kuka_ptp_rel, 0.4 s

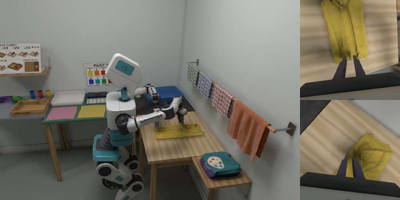R joints 106 3 -105 69 -80 69 -143, 568 59 53, 25 14 -96, 48 -88 0, 18. L joints 89 29 -78 123 92 -86 93, 338 13 60, 5 -25 -97, -4 -97 25, 26. Torso joints 209. Base. Camera -12 -1416 1024, 17 88 -44, 98 -18 2

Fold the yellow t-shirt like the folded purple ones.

R: PTP_REL {A1 1.39, A2 -0.57, A3 0.84, A4 -0.69, A5 0.79, A6 1.75, A7 0.96}
L: PTP_REL {A1 2.59, A2 -0.31, A3 0.82, A4 -0.45, A5 2.61, A6 -3.69, A7 -1.07}
